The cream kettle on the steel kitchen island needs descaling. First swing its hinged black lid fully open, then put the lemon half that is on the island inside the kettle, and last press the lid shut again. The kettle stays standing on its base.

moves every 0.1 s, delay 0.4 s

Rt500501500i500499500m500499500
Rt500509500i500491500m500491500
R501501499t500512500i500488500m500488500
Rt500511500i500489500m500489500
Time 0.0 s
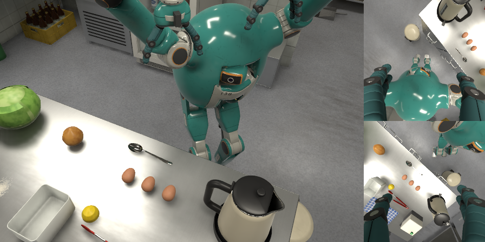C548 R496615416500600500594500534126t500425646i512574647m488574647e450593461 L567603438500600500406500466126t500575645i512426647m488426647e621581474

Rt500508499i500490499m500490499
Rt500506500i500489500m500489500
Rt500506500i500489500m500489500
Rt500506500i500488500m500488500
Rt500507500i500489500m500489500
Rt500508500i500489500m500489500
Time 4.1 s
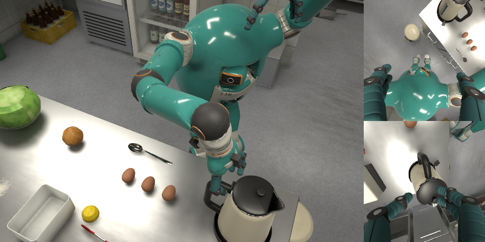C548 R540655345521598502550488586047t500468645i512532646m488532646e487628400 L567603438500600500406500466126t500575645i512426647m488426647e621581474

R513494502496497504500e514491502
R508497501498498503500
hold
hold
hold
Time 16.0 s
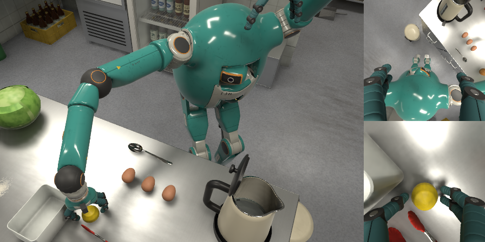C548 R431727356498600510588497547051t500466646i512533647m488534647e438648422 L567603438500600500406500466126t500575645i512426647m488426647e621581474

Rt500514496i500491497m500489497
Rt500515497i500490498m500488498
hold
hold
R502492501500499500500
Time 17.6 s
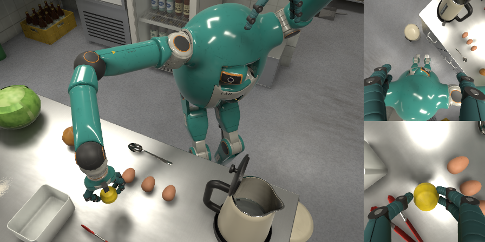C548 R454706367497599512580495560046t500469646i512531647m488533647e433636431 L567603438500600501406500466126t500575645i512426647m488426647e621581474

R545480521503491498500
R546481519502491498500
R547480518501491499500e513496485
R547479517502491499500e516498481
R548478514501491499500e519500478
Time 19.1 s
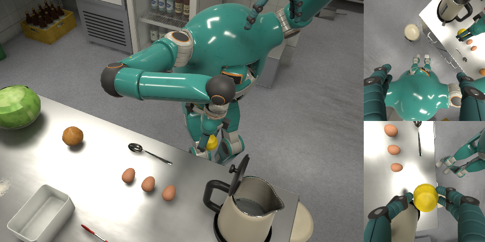C548 R531671388492599512539492592046t500469646i512531647m488532647e466630405 L567603438500600500406500466126t500575645i512426647m488426647e621581474

R539485469496489504500e554479504
R527491461496489504500e551487504
R514498453496490505500e546497503
R500505451497492506500
R491511454498494505500
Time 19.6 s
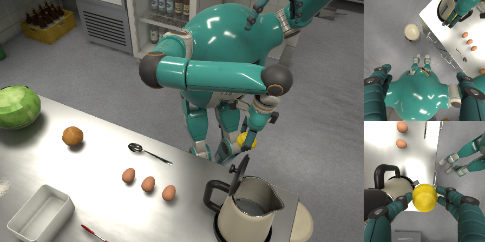C548 R554662379486599505524498597046t500469646i512530647m488532647e496616403 L567603438500600501406500466126t500575645i512426647m488426647e621581474

R487516460498495504500
R488518467499496504500
R491519475499497504500
R494519483499498503500
R495519488499498501500
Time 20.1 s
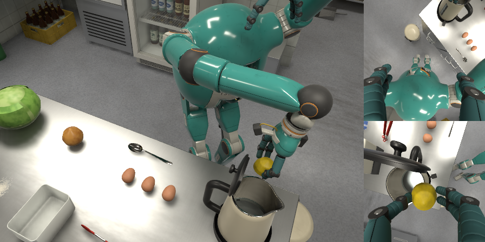C548 R557662355476597499508504600046t500469646i512530647m488532647e516620403 L567603438500600501406500466126t500575645i512426647m488426647e621581474

R497518493
R497515496
R499510498
R500506500
hold
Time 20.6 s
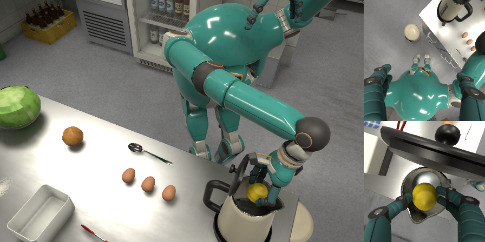C548 R554672344472596496503505600046t500469646i512530647m488532647e521627402 L567603438500600500406500466126t500575645i512426647m488426647e621581474

hold
hold
R500499500500500501500t500511497i500492498m500490498
Rt500504499i500497500m500495499
R500500500500500500500t500497500i500503500m500501500
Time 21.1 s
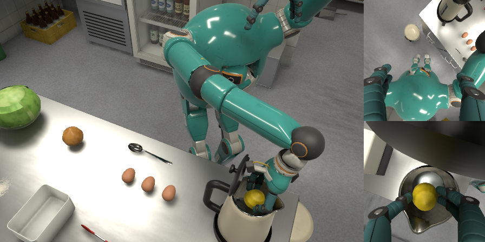C548 R553676343472596496503505600046t500469646i512530647m488532647e520629401 L567603438500600500406500466126t500575645i512426647m488426647e621581474

Rt500495500i500505500m500503500
Rt500495500i500505500
hold
Rt500499500
hold
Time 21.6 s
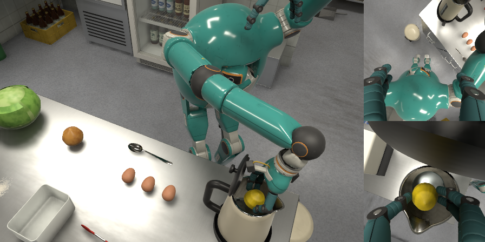C548 R553676343471596496503505600051t500466646i512533647m488534647e521629401 L567603438500600500406500466126t500575645i512426647m488426647e621581474

hold
hold
hold
hold
hold
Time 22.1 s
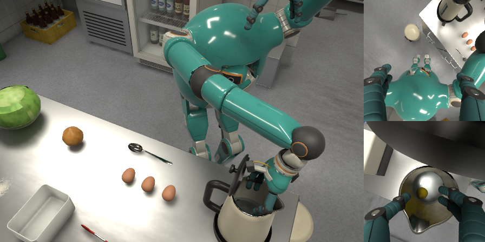C548 R553676343471596496503505600055t500463646i512536647m488535647e520629401 L567603438500600500406500466126t500575645i512426647m488426647e621581474

hold
R502493500t500505500i500495500m500495500
R504486500
R505480501499501499500i500495500
R505476502499502498500t500504499m500497499
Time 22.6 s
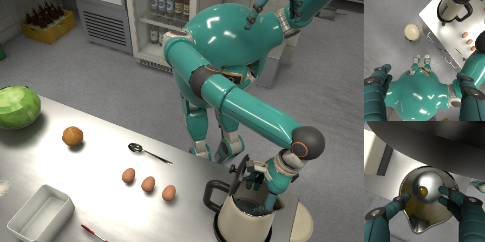C548 R553676343471596496503505600055t500464646i512536647m488535647e520629401 L567603438500600500406500466126t500575645i512426647m488426647e621581474

R505472502498503497500t500501500i500499500
R504471502497504496500i500499500m500499500
R502469502496507494500
R499467503495509491500
R496467503495510489500
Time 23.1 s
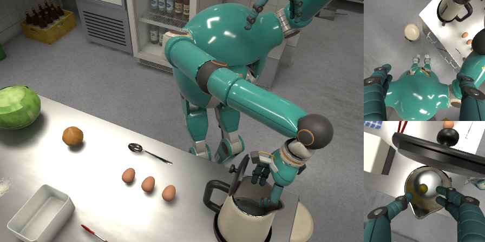C548 R556663344475597495507507599044t500469645i512531647m488530646e526625404 L567603438500600500406500466126t500575645i512426647m488426647e621581474

R493469504495511488500
R487473506496512488500
R479477509498511488500
R469486512501509489500
R461495514504506490500
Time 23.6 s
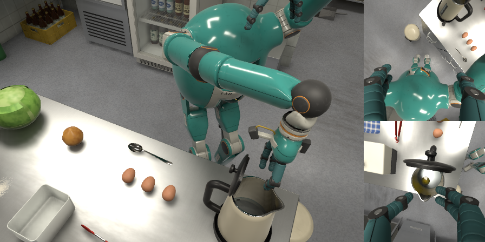C548 R555647345490599489524513596045t500469646i512530647m488530647e515614406 L567603438500600500406500466126t500575645i512426647m488426647e621581474

R459505514505504492500
R464512513505503495500
R473520510504502497500e463508506
R484525506
R498524501502500499500
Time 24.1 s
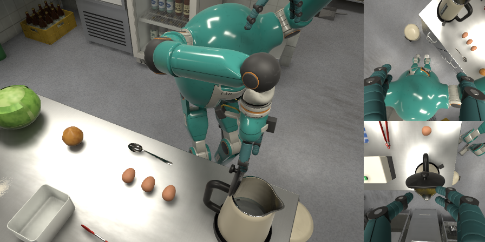C548 R536643353508599492541504591045t500469646i512530647m488530647e485611407 L567603438500600500406500466126t500575645i512426647m488426647e621581474

R509519495501500500500
R517511492501500501500
R522503490501500502500
R526503489501500502500
R528507488501500502500
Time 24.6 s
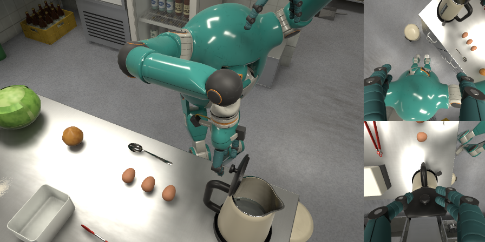C548 R532654354510599495542500591045t500469646i512530647m488530647e474616408 L567603438500600500406500466126t500575645i512426647m488426647e621581474

R529514487501500503500
R527520487501500503500
R522524490501500503500
R516524492
R511521495500500501500
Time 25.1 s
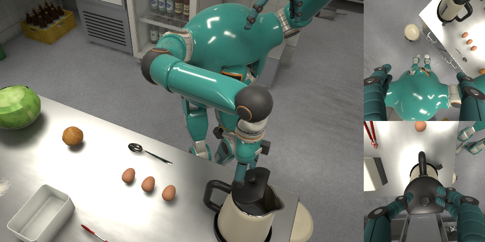C548 R546658348506600498542500591045t500469646i512530647m488530647e493618403 L567603438500600500406500466126t500575645i512426647m488426647e621581474

R508519497500500502500
R506514497
R504510498
R502507499
R501507499501500500500
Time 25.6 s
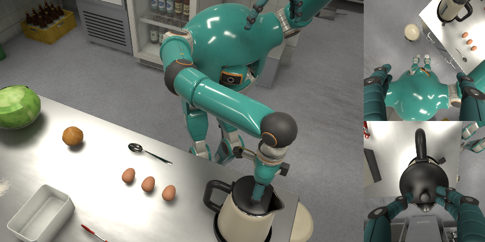C548 R555670344502600499542500591045t500469646i512530647m488530647e504624400 L567603438500600500406500466126t500575645i512426647m488426647e621581474

Rt500501500
hold
R501505499t500496500i500504500m500505500
R501500499t500486500i500514500m500513500
R501492500t500474500i500526500m500521500
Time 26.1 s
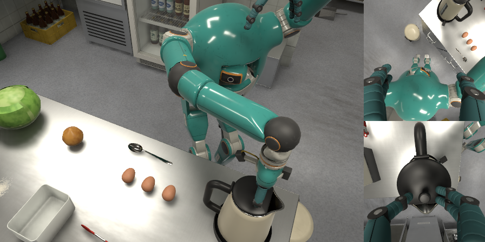C548 R555671344501600499542501591045t500469645i512530646m488530647e506625400 L567603438500600500406500466126t500575645i512426647m488426647e621581474

R500480502499500499500t500471498i500525499m500519499
R498472506498500499500t500487499i500512499m500512499
R496470509497500499500t500499500i500502500
R495471511497500498500m500502500
R494473513496500498500t500503501i500498500
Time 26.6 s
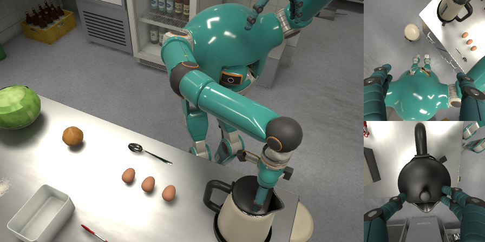C548 R556667344502600499542501591087t500446645i512552647m488548647e507623401 L567603438500600501406500466126t500575645i512426647m488426647e621581474

R494478514496500498500
R495481513496500498500t500501500i500499500
R496484511496500498500
R497488508497500499500e488491506
R497491506498500499500e492493504
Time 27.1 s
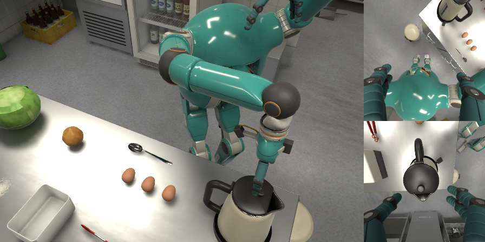C548 R553652350505600491543506590091t500445645i512553646m488553646e497615404 L567603438500600500406500466126t500575645i512426647m488426647e621581474

Re495496503
R499498501
hold
hold
hold
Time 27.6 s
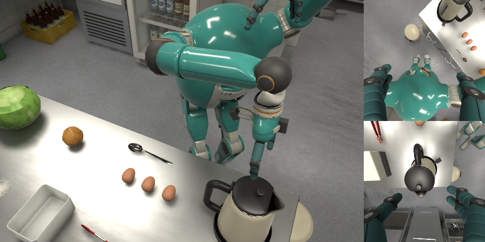C548 R551646354507599486543510590090t500446645i512553646m488553646e491611407 L567603438500600500406500466126t500575645i512426647m488426647e621581474

hold
hold
hold
hold
hold
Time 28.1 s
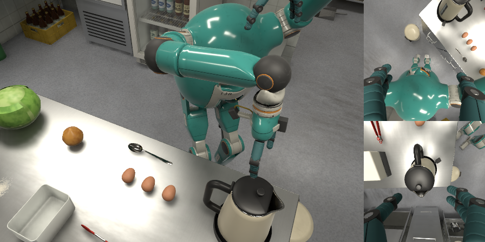C548 R551646354507599486543509590090t500446645i512553646m488553646e491610407 L567603438500600500406500466126t500575645i512426647m488426647e621581474

hold
hold
hold
hold
hold
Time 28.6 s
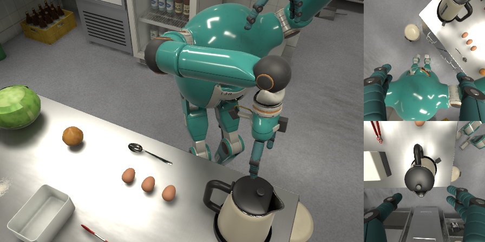C548 R551646354507599486543509590090t500446645i512553646m488553646e491610407 L567603438500600500406500466126t500575645i512426647m488426647e621581474

done
